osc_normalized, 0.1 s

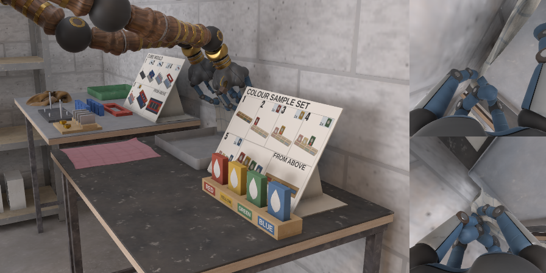R 975 38 169, 49 10 -87, -21 98 0, 0, tips 0 23 143, 11 0 178, 0 -23 104, -9 1 177. L 938 225 169, 49 10 -87, -2 -99 -12, 94, tips 0 139 161, 12 -1 178, 0 26 113, -8 2 177. Base. Camera 374 -1431 487, 28 92 -26, 96 -29 -1

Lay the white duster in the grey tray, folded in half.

[-0.074, -0.014, -0.064, -0.006, 0.035, 0.000, 1.00, 0.000, 0.000, 0.000, 0.000, 0.000, 0.000, 0.000, 0.000, 0.000, 0.000, 0.000, 0.000, -0.072, -0.014, -0.065, -0.007, 0.035, 0.001, 0.04, 0.000, 0.000, 0.000, 0.000, 0.000, 0.000, 0.000, 0.000, 0.000, 0.000, 0.000, 0.000, 0.000, 0.000, 0.000]
